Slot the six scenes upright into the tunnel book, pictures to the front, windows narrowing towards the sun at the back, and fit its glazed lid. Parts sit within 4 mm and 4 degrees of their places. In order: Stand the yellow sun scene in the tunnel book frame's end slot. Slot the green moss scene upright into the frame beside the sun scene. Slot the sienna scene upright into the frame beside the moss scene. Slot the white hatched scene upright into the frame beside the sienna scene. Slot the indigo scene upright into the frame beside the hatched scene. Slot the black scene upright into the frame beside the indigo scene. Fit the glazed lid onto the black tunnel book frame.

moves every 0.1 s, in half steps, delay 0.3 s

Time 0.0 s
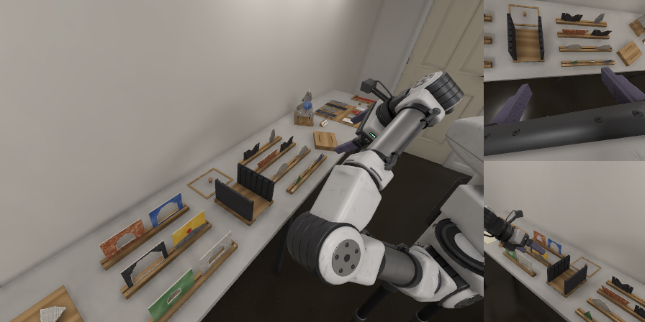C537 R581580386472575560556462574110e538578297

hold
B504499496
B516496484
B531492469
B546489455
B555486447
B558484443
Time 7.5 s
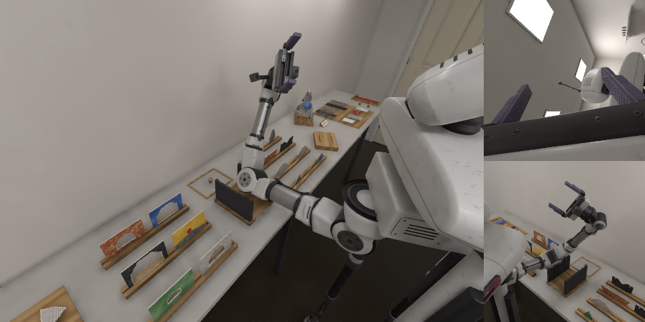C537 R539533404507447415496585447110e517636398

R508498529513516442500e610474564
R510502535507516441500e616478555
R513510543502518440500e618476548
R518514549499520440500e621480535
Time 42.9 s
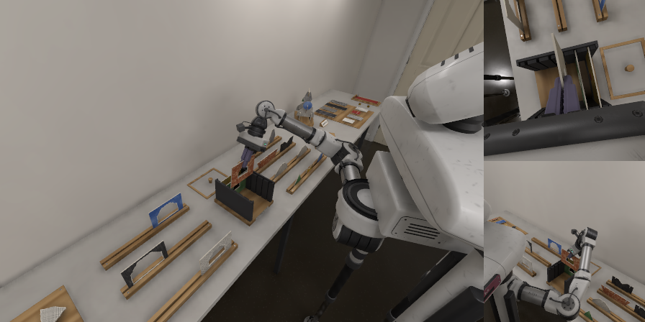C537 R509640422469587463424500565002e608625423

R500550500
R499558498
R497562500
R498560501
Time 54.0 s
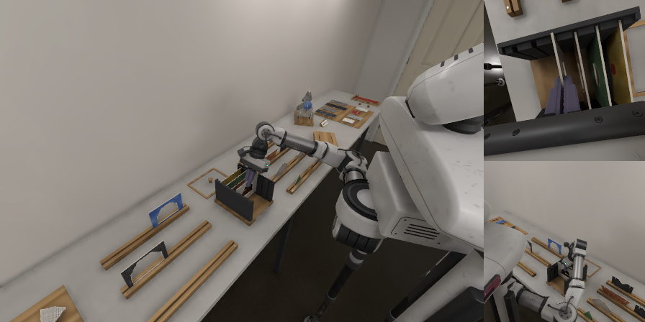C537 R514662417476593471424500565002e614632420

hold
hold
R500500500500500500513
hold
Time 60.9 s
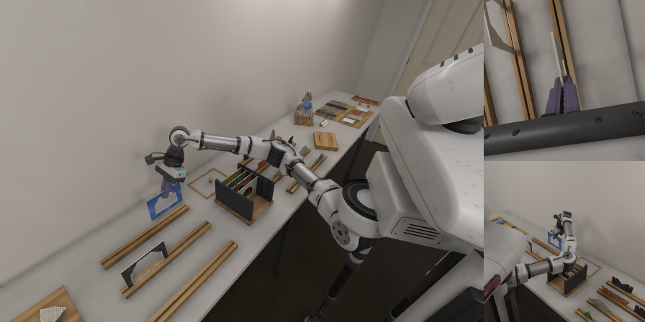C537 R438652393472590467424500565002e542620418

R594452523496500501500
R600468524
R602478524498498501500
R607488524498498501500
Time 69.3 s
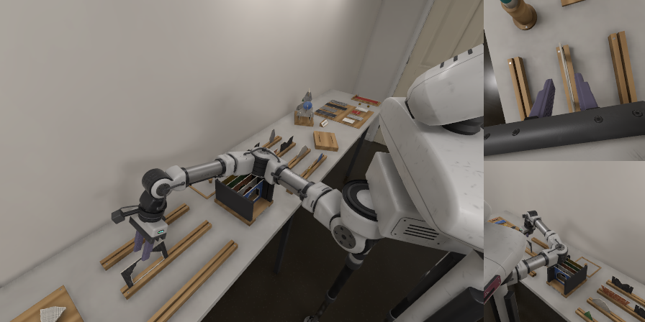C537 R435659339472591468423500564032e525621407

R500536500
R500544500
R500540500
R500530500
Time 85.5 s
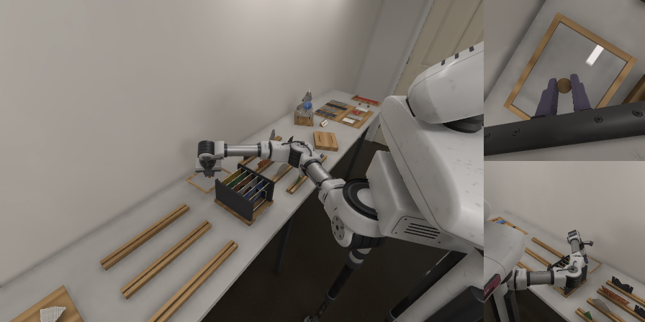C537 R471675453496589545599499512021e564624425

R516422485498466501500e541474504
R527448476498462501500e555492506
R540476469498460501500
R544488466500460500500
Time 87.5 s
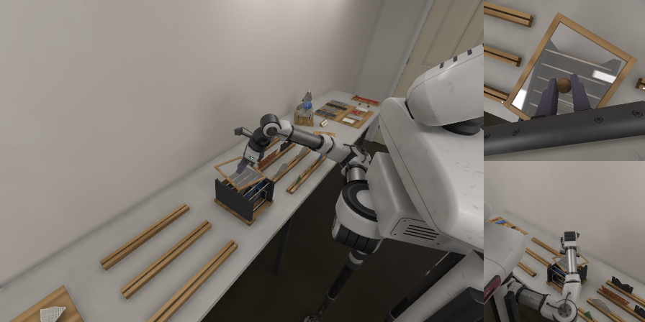C537 R507646423456590504514502599021e616627420

R500516500
R500506500500498500500
hold
R500498500
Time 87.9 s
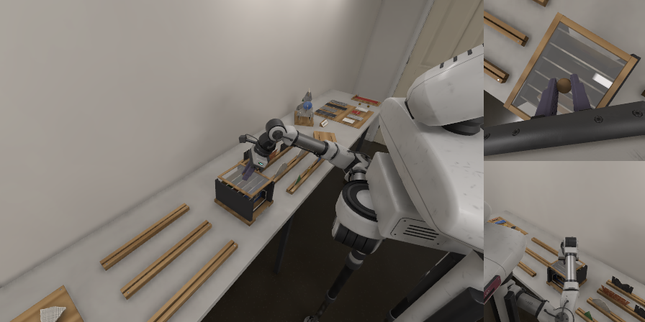C537 R511651419457590495494503600021e620633418

hold
hold
R500504500
R501510502
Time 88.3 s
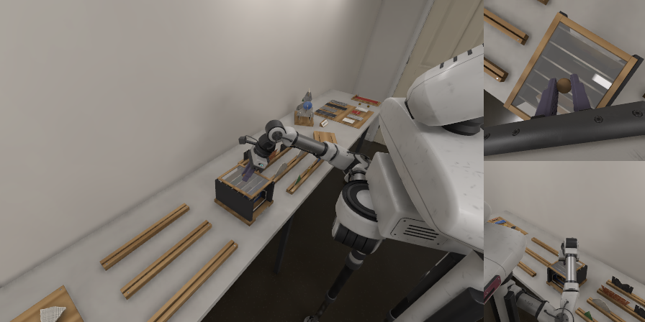C537 R511652419457590494493503600021e620633418

R501512502
R500510503
R498504504
R499502506
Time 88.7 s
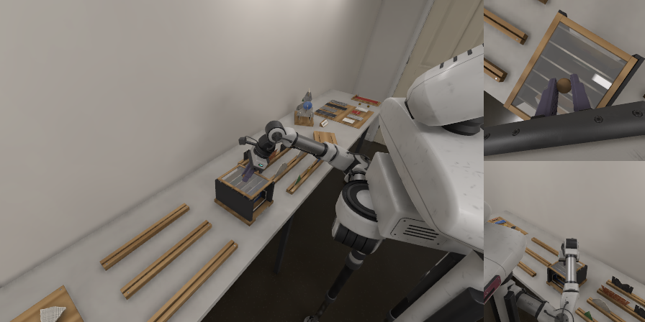C537 R511653420457590494493503600021e620634418

R501500507
R501502504503500500500
R500504503
R500506500506500501500
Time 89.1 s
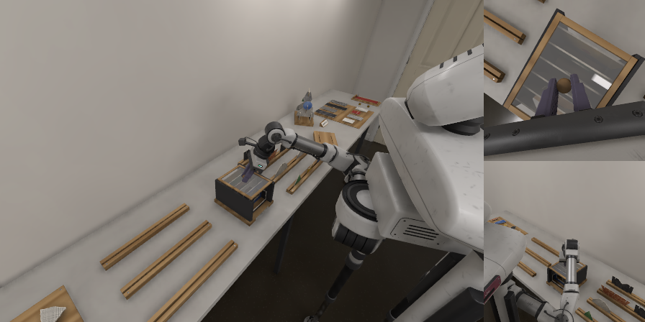C537 R511655420457590494493503600021e620634417

R500508500
R499508498504500499500
hold
R500502497
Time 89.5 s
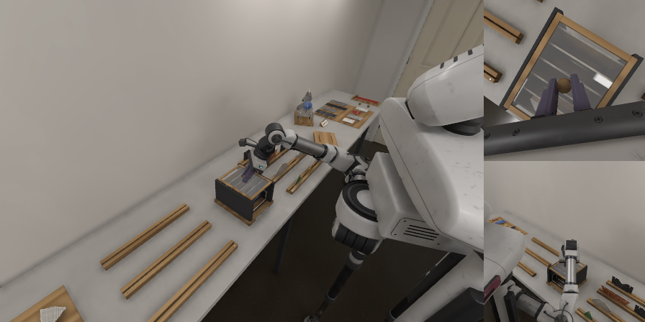C537 R511655421457590497493500600021e621635417

hold
hold
hold
R500502500500500500523
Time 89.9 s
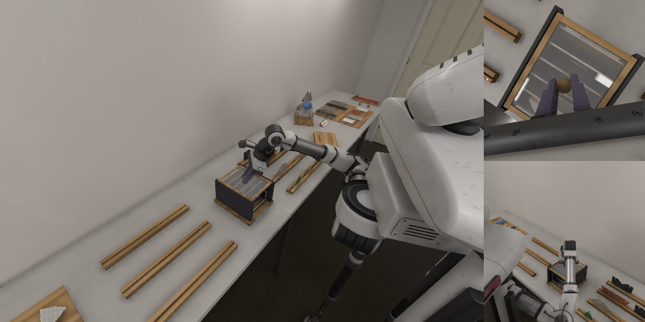C537 R511656420457590498493499600021e621635417

hold
hold
hold
hold
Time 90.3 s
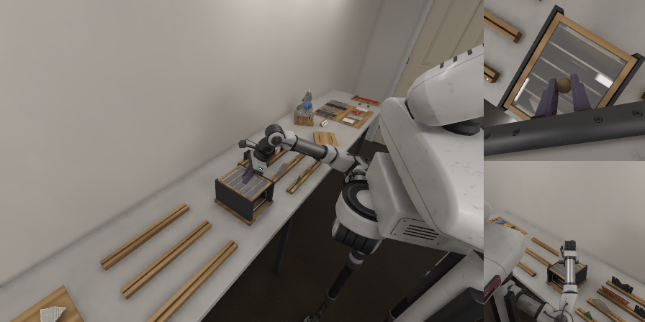C537 R511656420457590498493499600021e621635417

hold
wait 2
R500486500
R500470500
R506444501
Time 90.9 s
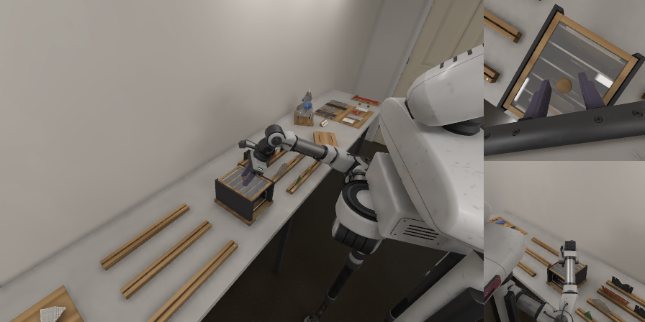C537 R511657420457590498493499600044e621635417

R513424500
R520410500
R523412500
R520434500
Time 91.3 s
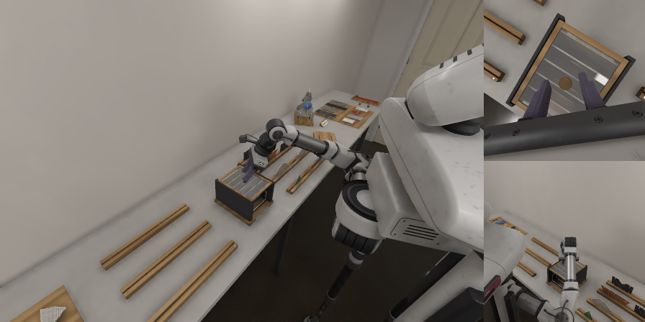C537 R511648420457590498493499600044e620631418

R513460500
R506482501
hold
hold
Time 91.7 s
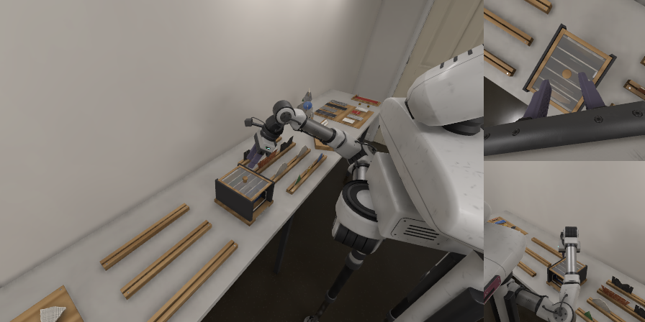C537 R516633420457590498493499600044e621622418

R500500500
hold
hold
hold
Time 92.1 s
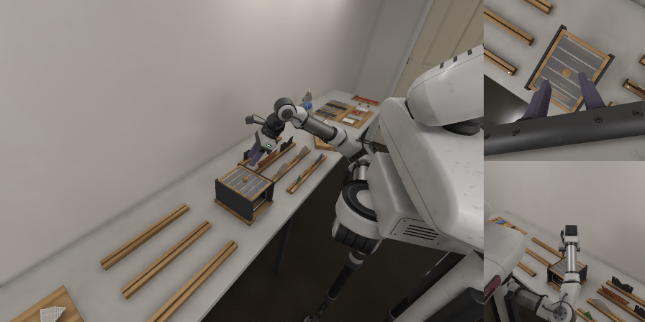C537 R516631421457590498493499600044e621621418

hold
hold
hold
hold
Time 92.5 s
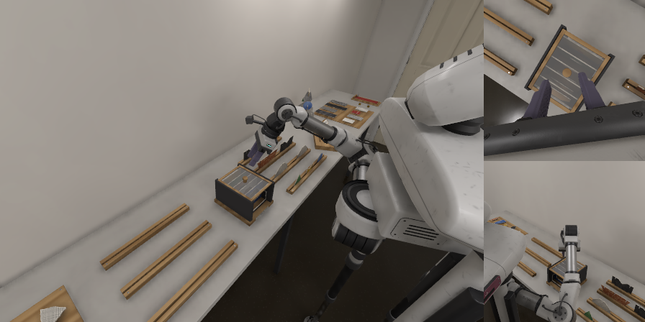C537 R516631421457590498493499600044e621621418

hold
hold
hold
hold
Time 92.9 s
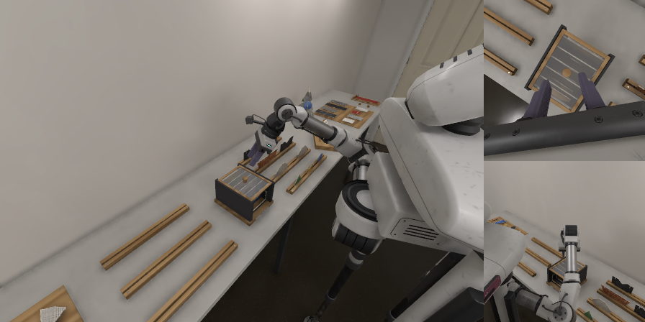C537 R516631421457590498493499600044e621621418

done
